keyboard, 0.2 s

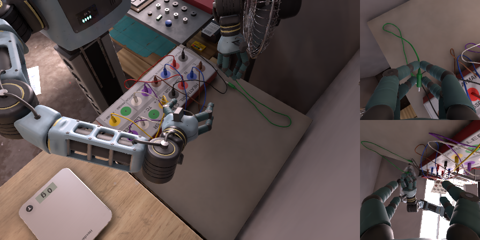R 9 556 341, 29 50 81, -96 15 25, 85, tips 19 -51 131, 19 51 131, -19 50 131, -19 -50 131. L 154 640 532, 15 88 -45, -95 0 -31, 0, tips 19 6 130, 19 -7 130, -19 -14 132, -19 10 131. Base. Camera 751, -3 87 49, 100 4 0

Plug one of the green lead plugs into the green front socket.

R> d21 f12 w28 L> a23 r13 s10 k5 e13 l4
